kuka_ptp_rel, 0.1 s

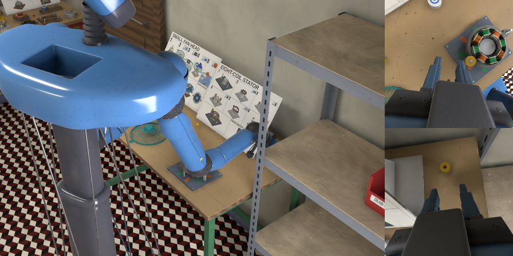R joints 17 17 78 -3 -54 3, 659 -404 68, 62 -24 -75, -34 -94 2, 40. L joints -18 8 106 25 -91 -45, 495 -19 136, 20 -51 -84, -93 -36 0, 30. Torso joints 717. Base. Camera -1036 -933 1403, 71 40 -57, 49 -87 0

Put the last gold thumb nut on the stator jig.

R: PTP_REL {A1 0.42, A2 2.63, A3 -5.19, A4 1.42, A5 2.92, A6 -1.78}
L: PTP_REL {A1 -0.01, A2 -0.03, A3 0.06, A4 -0.01, A5 -0.01, A6 0.01}
